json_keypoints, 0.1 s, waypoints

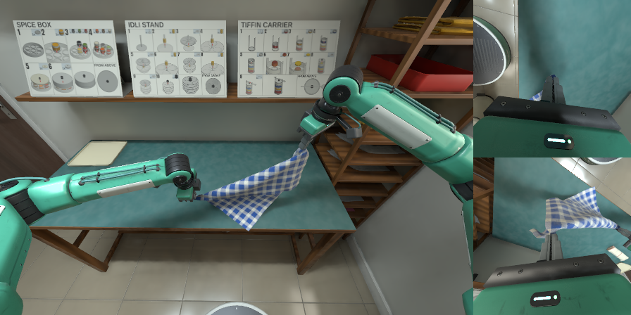R 574 -220 1133, 21 10 -97, -60 80 -5, 2. L 537 175 904, 22 -1 -98, 98 0 22, 2. Base. Head 0 42. Camera 139 0 1470, 74 0 -67, 0 -100 0
{"right": {"points": [548.1, -231.7, 1249.3, 580.1, -228.5, 1133.2, 567.1, -211.2, 1132.1]}, "left": {"points": [510.5, 175.5, 1021.0, 547.7, 175.0, 906.4, 526.5, 174.9, 901.5]}, "base": [0.0, 0.0, 0.000], "head": [0.000, 0.733]}

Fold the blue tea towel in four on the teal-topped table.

{"right": {"points": [557.7, -227.7, 1233.6, 594.7, -227.7, 1119.0, 581.6, -212.4, 1116.6]}, "left": {"points": [521.3, 176.1, 1004.2, 562.7, 175.6, 891.1, 543.3, 175.5, 885.8]}, "base": [0.3, -0.2, 0.000], "head": [-0.009, 0.732]}
